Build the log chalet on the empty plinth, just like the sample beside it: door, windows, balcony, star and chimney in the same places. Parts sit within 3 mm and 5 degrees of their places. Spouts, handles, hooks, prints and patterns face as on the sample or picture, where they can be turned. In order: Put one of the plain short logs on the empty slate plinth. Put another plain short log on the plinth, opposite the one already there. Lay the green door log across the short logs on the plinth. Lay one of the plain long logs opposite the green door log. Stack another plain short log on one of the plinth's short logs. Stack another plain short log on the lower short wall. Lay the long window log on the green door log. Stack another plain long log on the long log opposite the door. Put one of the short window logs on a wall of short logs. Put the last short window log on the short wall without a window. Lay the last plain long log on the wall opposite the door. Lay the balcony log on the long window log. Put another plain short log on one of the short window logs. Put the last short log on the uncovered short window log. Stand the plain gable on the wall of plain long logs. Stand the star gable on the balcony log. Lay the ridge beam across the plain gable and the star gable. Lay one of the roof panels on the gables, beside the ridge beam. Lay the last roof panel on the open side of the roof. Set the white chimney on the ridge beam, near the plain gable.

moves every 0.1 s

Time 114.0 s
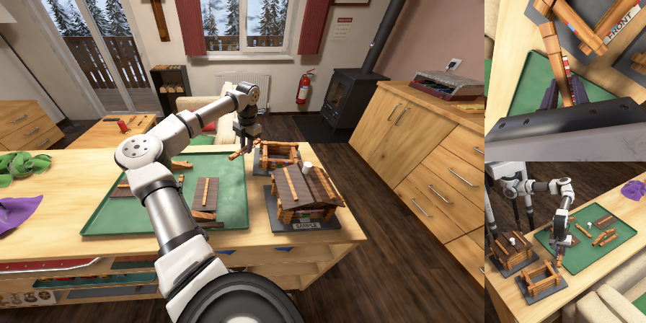C541 R509599386501600500567500426026e449554319

R539494494500533500500
R539494494500533500500
R538495494500533500500
R539497494500532500500
R544501493500530500500
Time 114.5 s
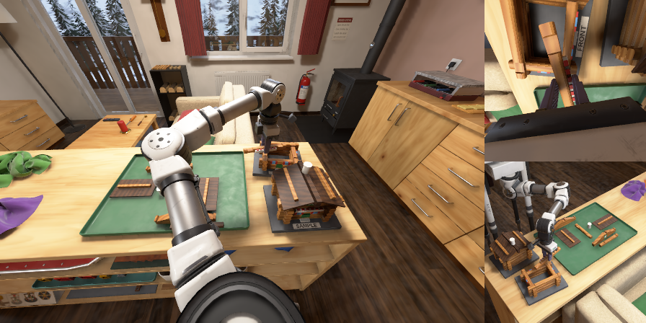C541 R528597383500600500516500401026e459553325

R547506493500527499500
R538513494500518500500
R524518496500508500500
R510514498
hold
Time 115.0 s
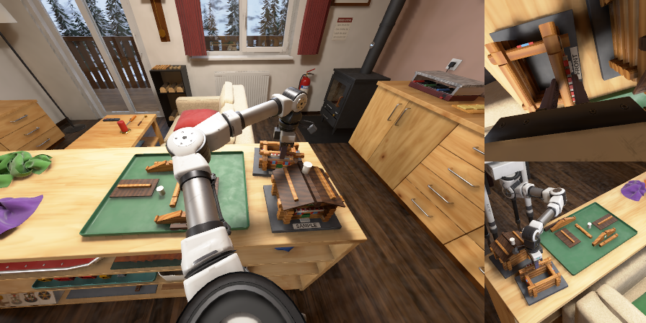C541 R544602381500600500489500401026e469556330

hold
R500500500
hold
R500502500
R499505500499501499500
R498508500
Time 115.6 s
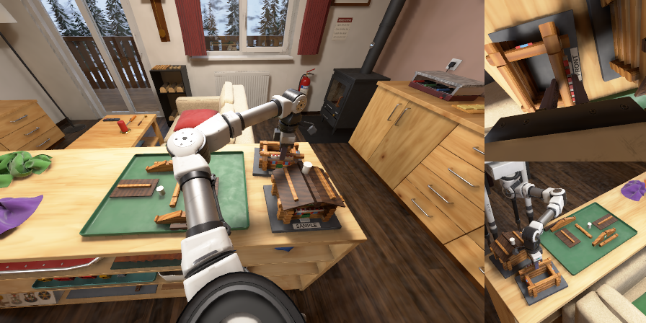C541 R544603380501600500489500401026e469557330

R499509501
R500508500
R500507500
R499505500
hold
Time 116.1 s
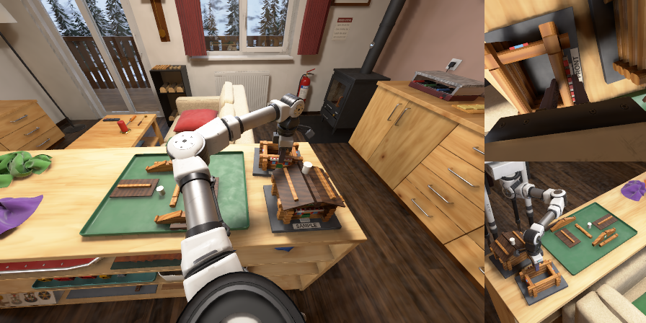C541 R544607381501600499489500401026e468559330

R500501500
hold
hold
R500501500500500500514
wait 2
R500500500
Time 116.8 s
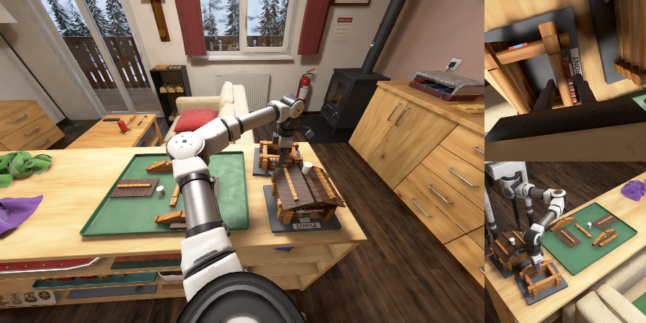C541 R543608381501600500489500401040e468559330

hold
hold
R500494500
R499483501
R488475504
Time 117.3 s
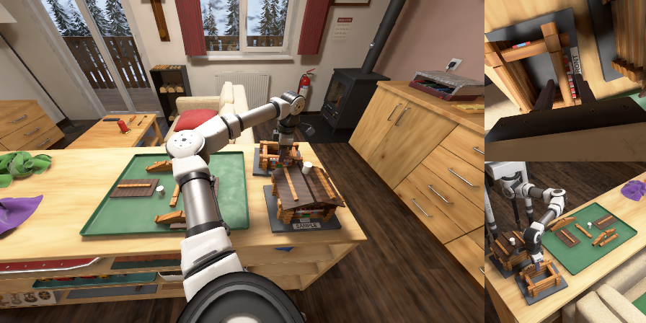C541 R543605381501600500489500401040e468558330

R469476509
R451485514500499500460
R443495516500498500500
R441502516500497500500
R441506515500497501500
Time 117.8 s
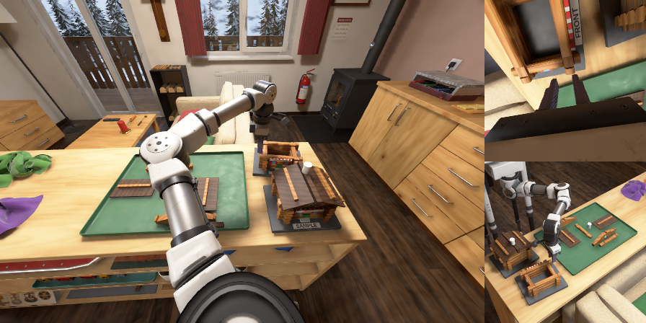C541 R521599387502600500491500400028e457556324

R440507514e475508486
R440507513500498501500
R439507512500497500500
R439506510500497500500
R439506508500498500500
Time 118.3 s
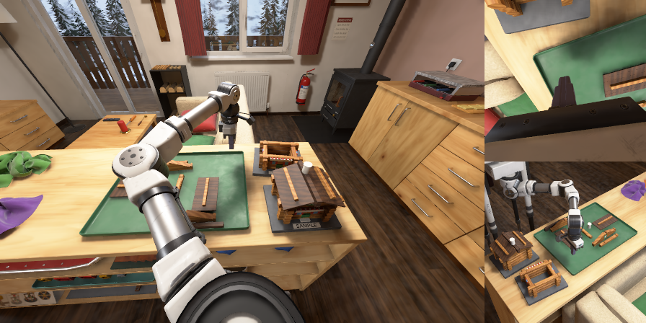C541 R491602394501600500495500400000e445559317

R439507506500498501500
R439507504500497501500
R439507501
R439506499500498500500
R439506497500497500500
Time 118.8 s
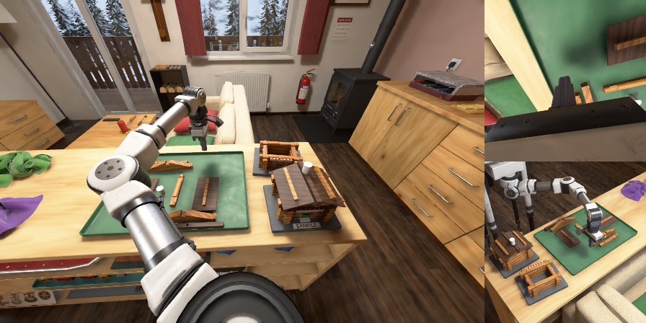C541 R457606396501600500499500400000e436561310

R439506495
R439506493501498501500
R440508493501498501500
R441510493500498500500
R450512494500498500500
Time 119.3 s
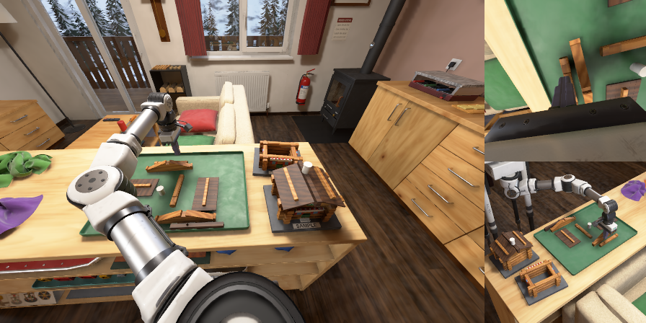C541 R427610393501600500503500400000e430563303

R464513495
R479511497
hold
hold
hold
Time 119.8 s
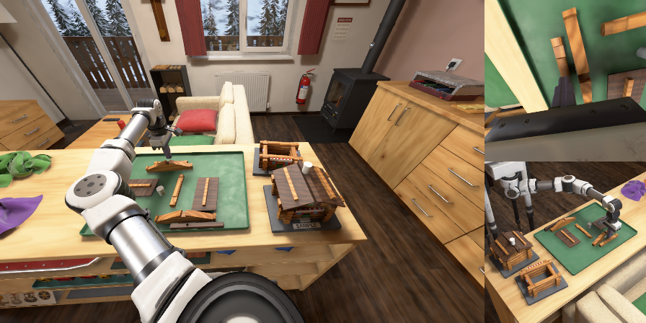C541 R420613392501600501504501400000e429565302

R500500500
R501501500
R507504501
R514508501
R517510501
R514510501
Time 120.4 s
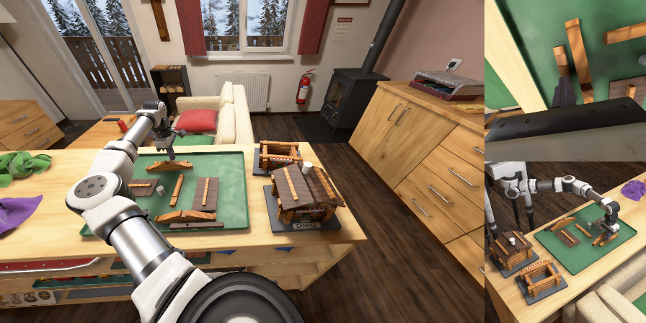C541 R424616392500600501504501400000e428566302

R508510501
R503511501
R500509500
R500505501500499499500
R500503504500494500500
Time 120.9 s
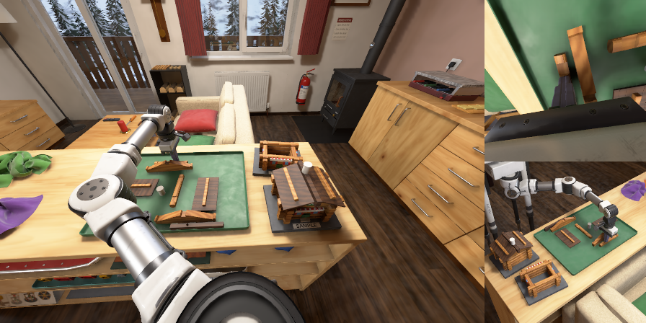C541 R426619393500600501504501400000e428568302

R499503508500490500500
R500503507500492500500
R499502503
R500498500
R499493500500499500526
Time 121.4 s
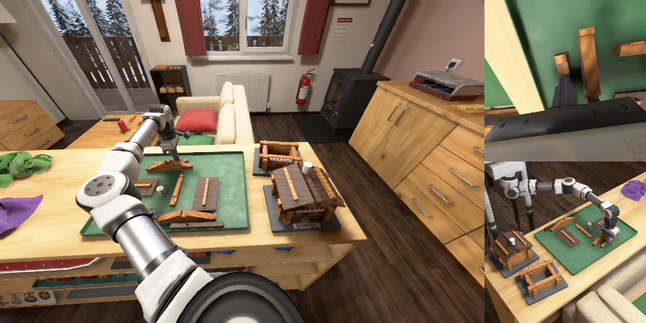C541 R426619395501600501514501401000e430568304

R492486499500500500500
R485482498
R483481497
R486482497
R492488498
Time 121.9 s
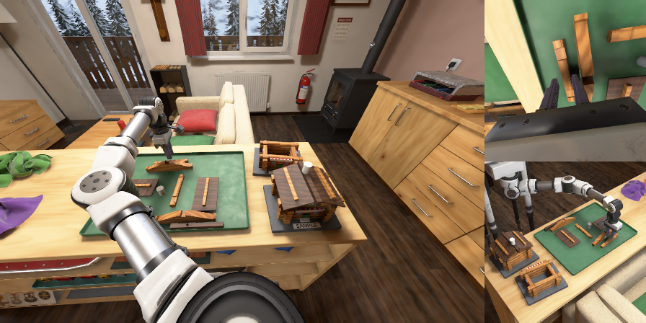C541 R420611394501600501514501401026e430564304

hold
hold
hold
R499513500500501500500
R499525501500502500500
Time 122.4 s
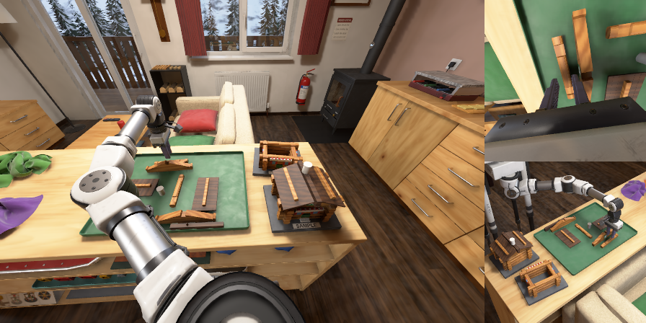C541 R419613394501600501513501401026e430564304

R499530500
R501523500
R500516500
R500513500500500500485
R500509500
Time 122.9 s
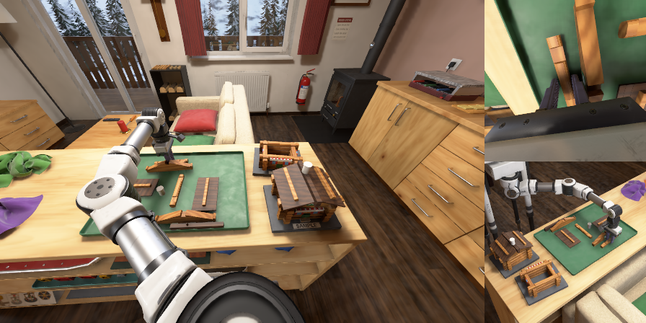C541 R419622394501600501512501401026e430569303

R500505500
hold
hold
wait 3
R500487500
R500472500
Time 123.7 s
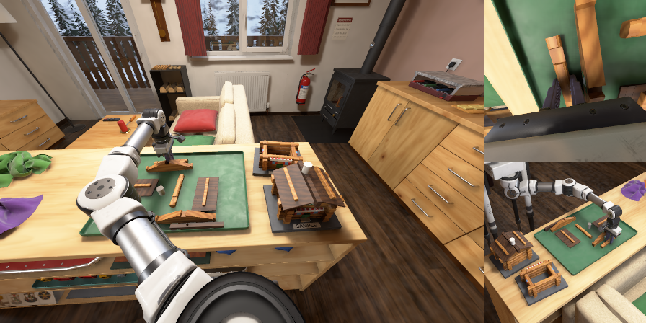C541 R419624394501600501512501401019e429569303

R503453501
R509444500500499500500
R525445501500495500500
R541456501500489500500
R555474502499483500500e506490504
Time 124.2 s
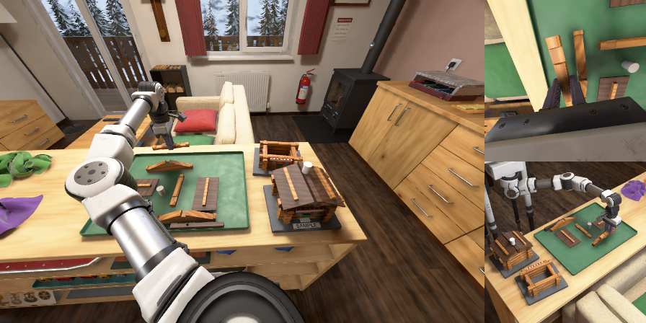C541 R428598394501600501519501402019e432557304

R562488502499478500500
R567498502500475500500
R568501503500474500500
R567501502500473499500
R566501502500473499500
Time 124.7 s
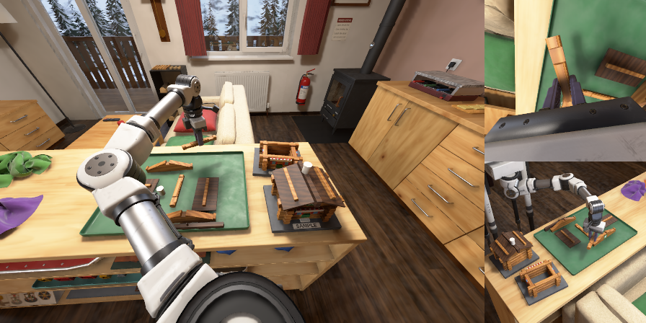C541 R460596395500600500557500418019e436555309

R566501502500474500500
R567501502500474500500
R567501502500474500500
R566501502500473500500
R567501502500474500500
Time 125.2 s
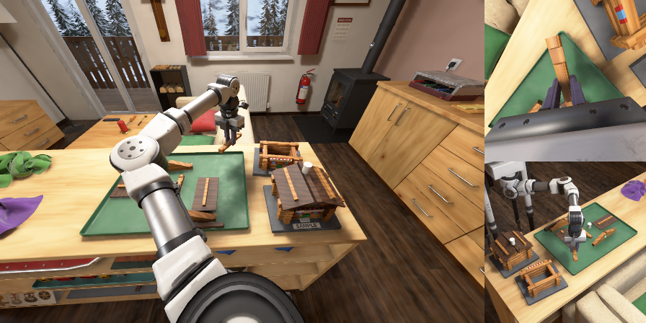C541 R494596395500600500587500451019e448553318

R567501503501474500500
R566502503501475500500
R562505502501478500500
R550509501500485499500
R534511501
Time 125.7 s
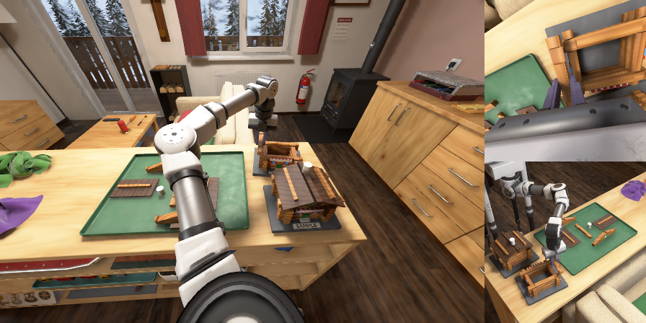C541 R525598395500600500599500487019e465552328

R516508501500497499500
hold
R500500500
hold
hold
R500504500500501501500
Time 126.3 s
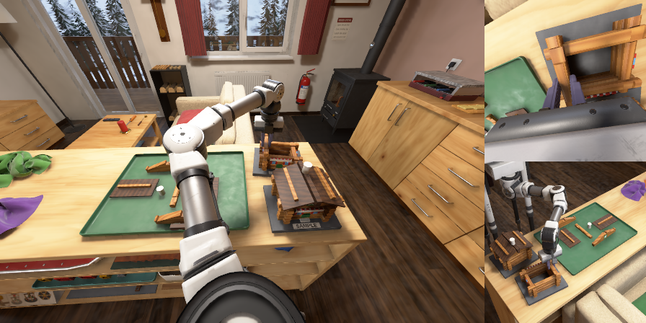C541 R529600396501600500599499490019e468553329

R500509500500502501500
R500511500
R499510500
R499508500
R500506500
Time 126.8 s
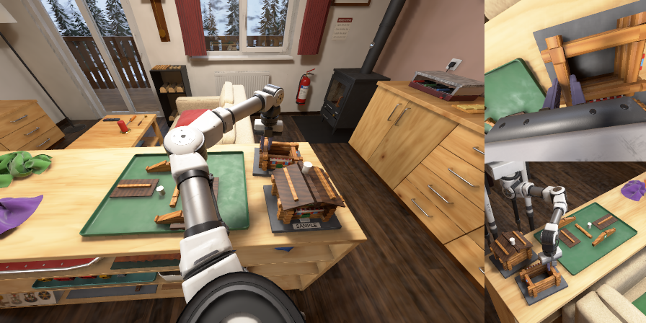C541 R529605396500600500599500488019e467555329

R500503500
hold
hold
R500501500500500500514
hold
hold
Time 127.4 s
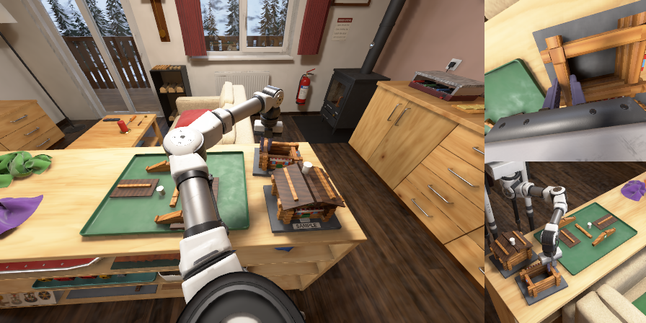C541 R529605396501600501599499488026e467555329

R500501500
hold
hold
R500493500
R500481500
R492471496
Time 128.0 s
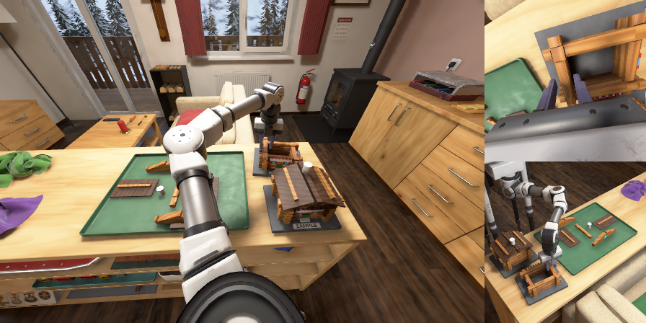C541 R529601396501600501599500488033e467554329

R476469488
R459478481500498500500
R448492476
R444504473499497500500
R443510472499497500500e451508467
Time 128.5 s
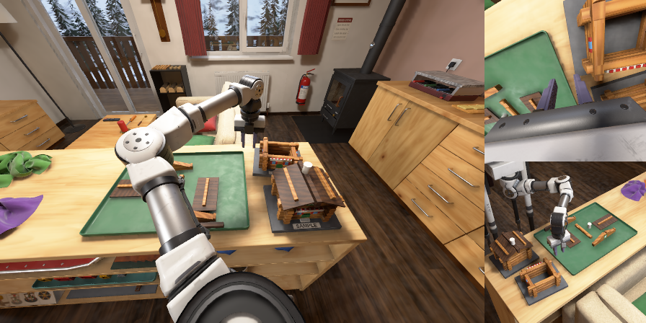C541 R509595387500600501600500491033e450549318

R443512472499496500500
R444512473500497500500
R444512472500497500500
R444512472499497500500
R443512473499497500500
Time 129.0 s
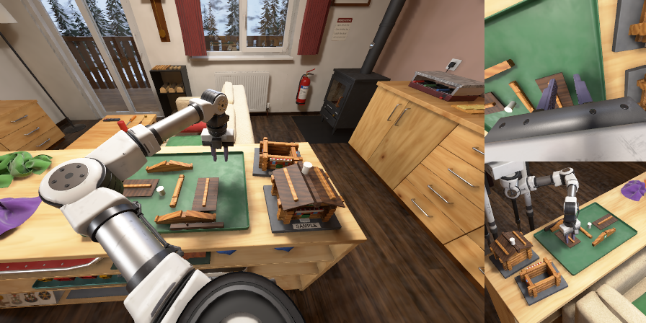C541 R481601373500600501600500496033e429554299

R444512473499497500500
R444511473500497500500
R444512472500496500500
R444513473500496500500
R446515474e484514459
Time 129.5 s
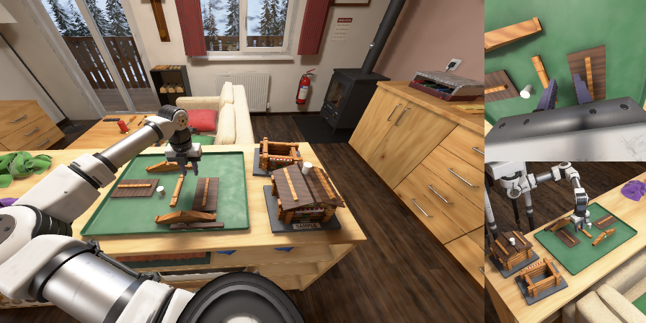C541 R452607360501600501600499502033e416558276

R454516478500498500500
R467517483
R480513490
hold
R498502500
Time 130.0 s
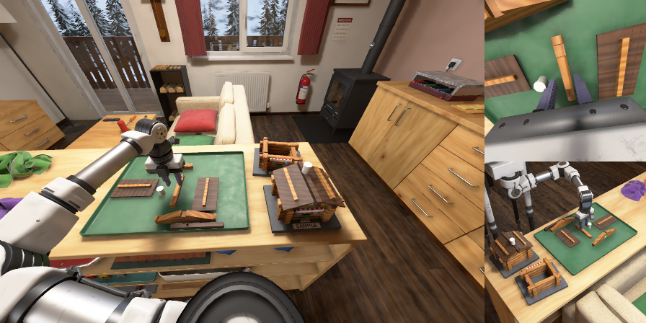C541 R437613353501600501600499504033e412563265

hold
R500500500
R500501500
R501507500
R501513500
R501518500
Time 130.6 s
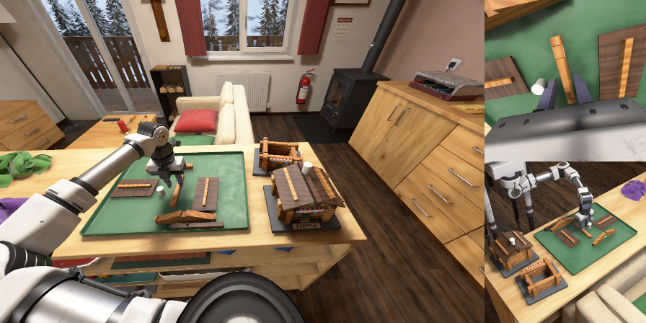C541 R437617353500600501600500504033e412564265

R500518500
R500517500
R500513500500500500478
R500509500
R500504500
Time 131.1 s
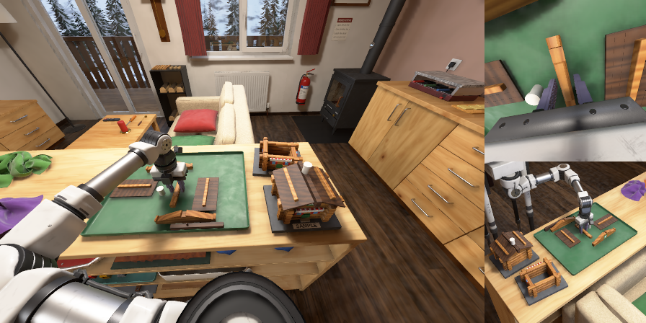C541 R437623353500600501600500504033e412568265

R500502500
hold
hold
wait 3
R504489501
R511477504
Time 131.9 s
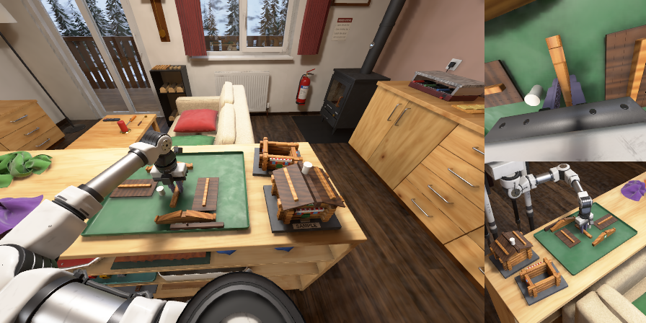C541 R437624353500600501600500504019e412567265

R528471510
R545475515499501501500
R557479519
R561482520500502500500
R561484520500502499500
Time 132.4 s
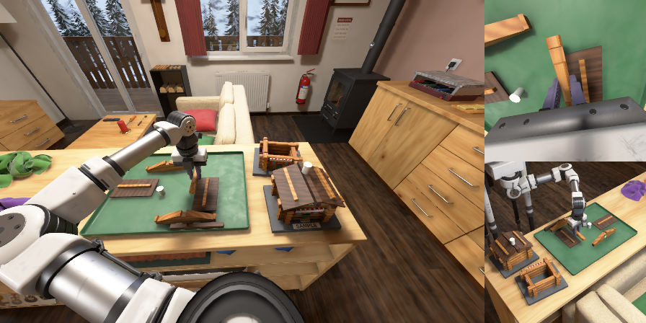C541 R460611360500600500600500503019e417559280

R561485520500503499500
R561485520500503500500
R561485520
R561485521501502500500e532493543
R561485521501503499500
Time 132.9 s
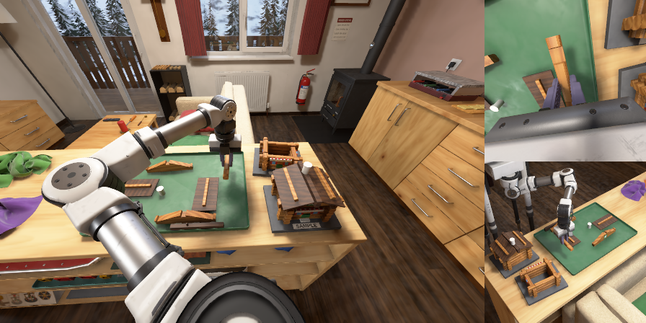C541 R487604369500600500600500499019e431554302

R561485520
R561484520500502500500
R561485520500502500500
R561485521500503500500
R561485521501503500500
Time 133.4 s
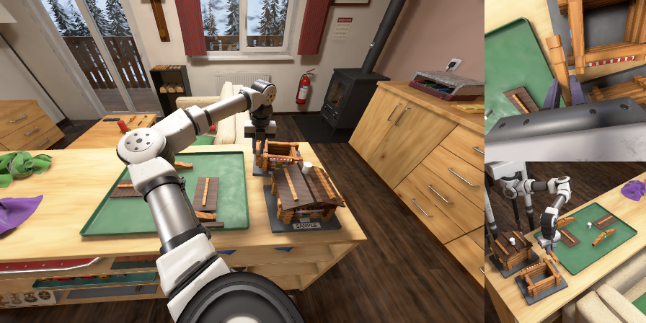C541 R521595379501600500600499494019e453550320

R561485521501503500500
R561486520
R561490520501502499500
R558503520501502500500
R552517518
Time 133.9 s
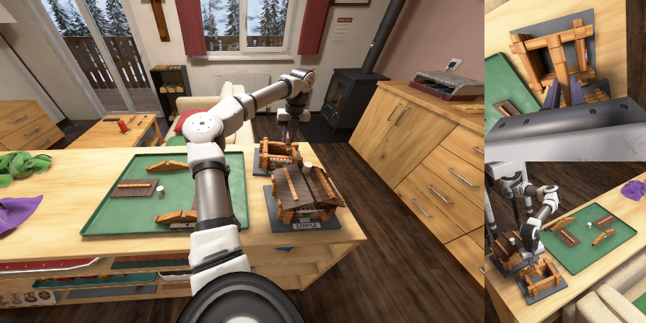C541 R552590389501600500599499490019e483548332

R534527512
R516528506
R503519502
hold
R500502500
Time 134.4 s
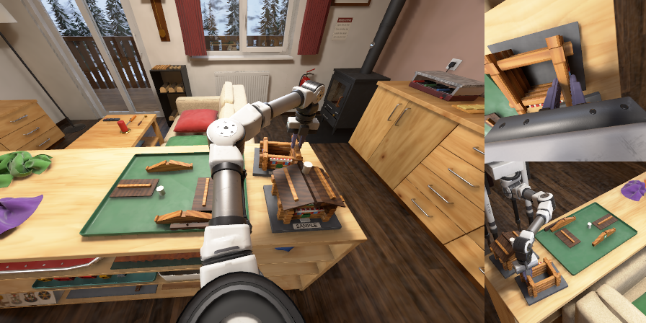C541 R562600392501600500599499490019e491553335

hold
hold
hold
R499503500500501499500
R499507500
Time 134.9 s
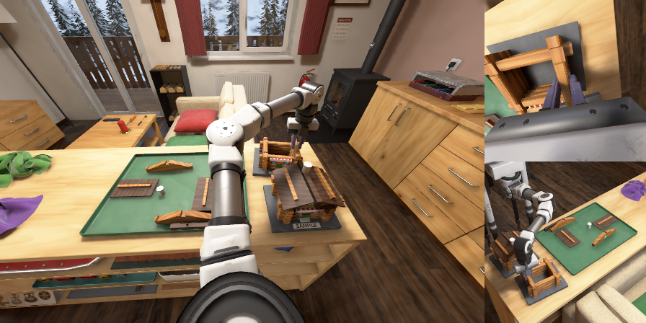C541 R561601392501600500599499489019e491553335

R499510500
R500509500
R500508500
R500506500
R500504500
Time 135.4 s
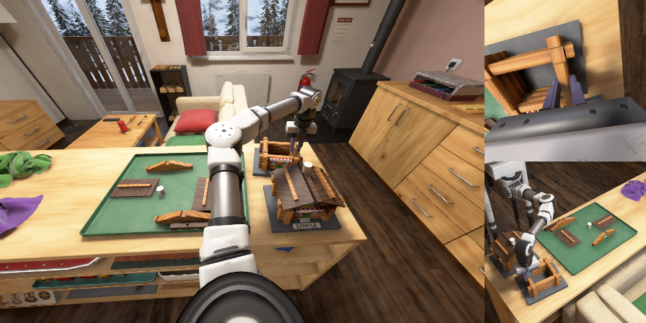C541 R561605392502600500599498489019e490555335

hold
hold
R500501499500500500514
hold
hold
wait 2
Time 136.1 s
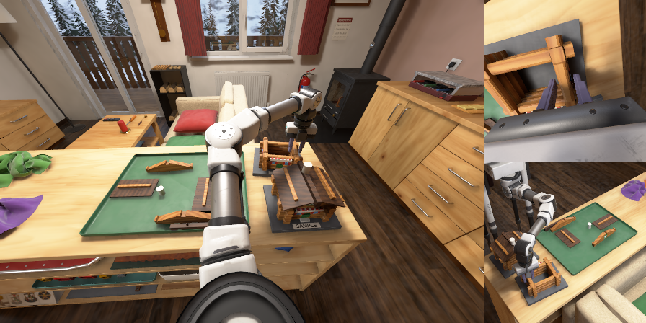C541 R561605392502600500599499489033e490555335

hold
R500493500
R499481500
R488474495500502500500
R470475487500504500500
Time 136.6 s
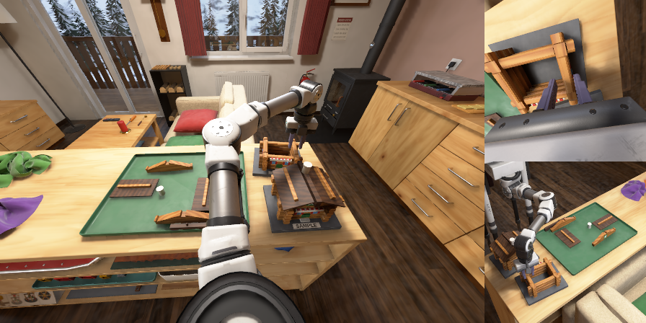C541 R558598390501600500599499487033e489552334

R452484481500509500496
R444494477499515500500
R442501475499520500500e440504480
R442503473499522500500e441507476
R442504472500522500500e444508473
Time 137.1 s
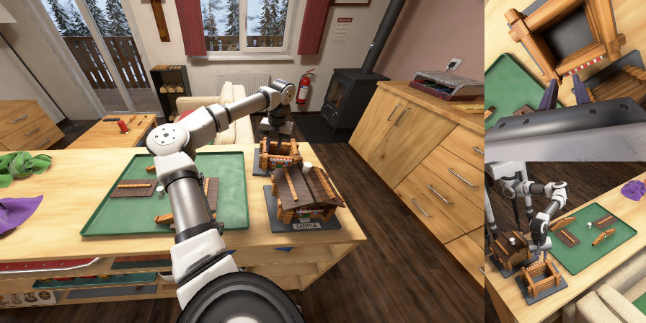C541 R534596380502600500593499463029e461551325

R443505471500522500500
R444505470499523500500
R444505468499523501500
R445504466499523501500
R447504465500523500500
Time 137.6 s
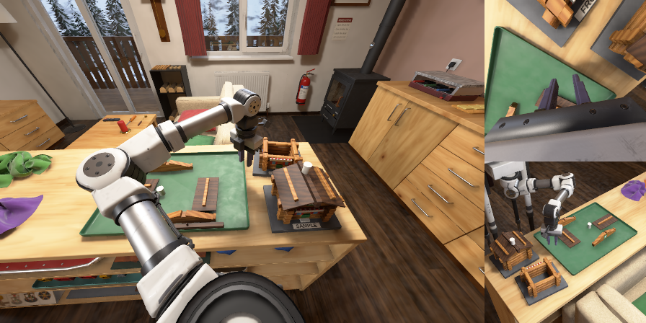C541 R503598364501600501569500428029e436555308

R448504464499523500500e461501450
R449505462499523500500e464498445
R451504460499523500500
R454504458500523500500
R454504457500522500500e476501437
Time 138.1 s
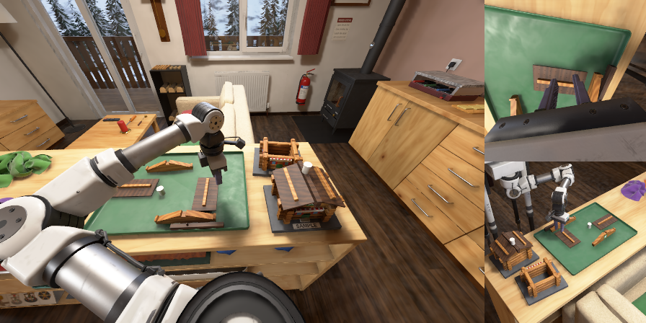C541 R480600347501600501540501408029e418558281

R455504455499522500500e480501434
R456505455499521500500e485503433
R458508457499519500500e490504433
R463510463500514500500e496501440
R473512472500508501500
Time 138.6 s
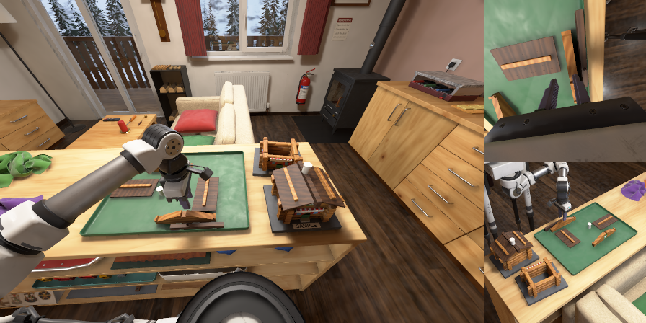C541 R459604325501600501507501400029e411559248

R484511484
R493507494499501500500
hold
hold
hold
R500507500
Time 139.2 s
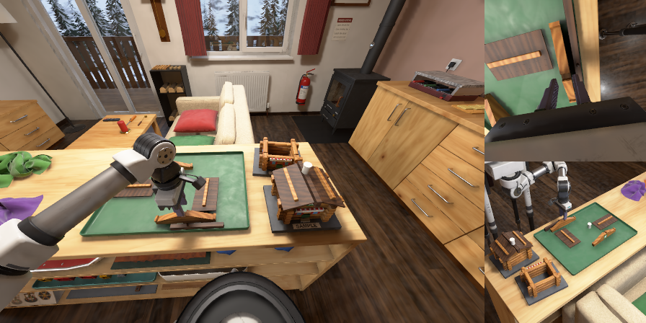C541 R454607321501600501504501400029e411561242

R499514499
R499519499
R499518499
R500516500
R500513500500500500482
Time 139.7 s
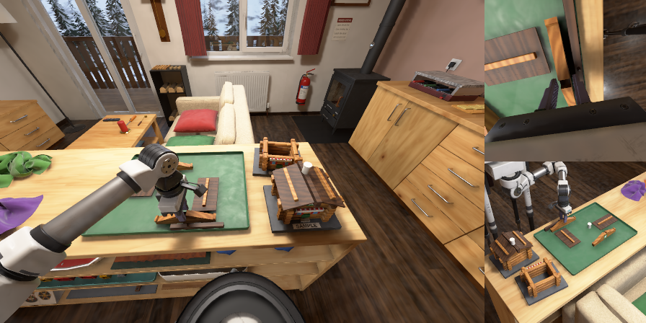C541 R454615321501600500504500400029e410565241

R500509500
R500505500
hold
hold
hold
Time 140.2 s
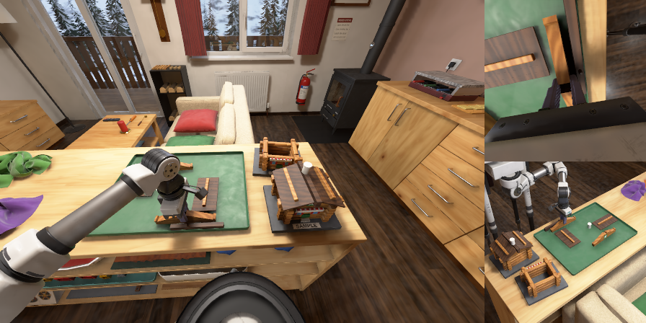C541 R454617321500600500504500400020e410566241

hold
hold
R500487500
R501474502
R511462511
R523461523500501500500
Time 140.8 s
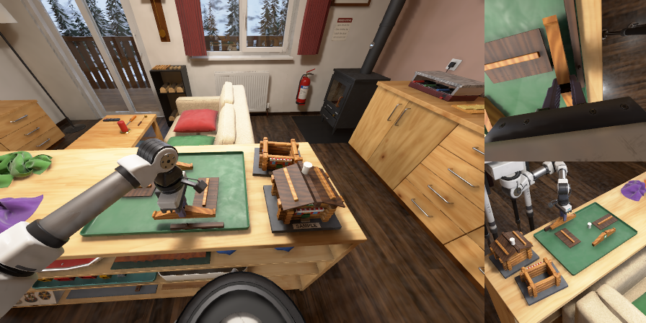C541 R455609323501600501505501400020e411562244

R535468534
R542478540500502500500
R546486543500502500500
R546489544500503500500
R546491544
